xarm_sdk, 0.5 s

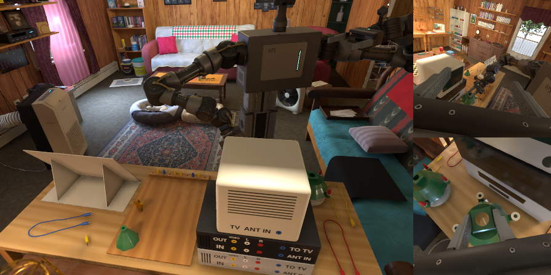R 440 -276 948, 56 34 -76, 52 -85 0, 40. L 382 97 1391, 12 -98 -14, -99 -12 0, 110. Camera 1217 -547 1600, -83 13 -54, 17 98 -3
right.set_servo_cartesian([440.0, -276.0, 948.4, 179.8, -40.8, 31.4])
right.set_gripper_position(307)
left.set_servo_cartesian([381.8, 97.5, 1391.4, -178.4, -82.2, -84.6])
left.set_gripper_position(850)

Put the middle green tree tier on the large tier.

right.set_servo_cartesian([483.4, -170.8, 975.3, 179.9, -40.7, 53.5])
right.set_gripper_position(216)
left.set_servo_cartesian([381.7, 97.8, 1391.5, -178.4, -82.2, -84.5])
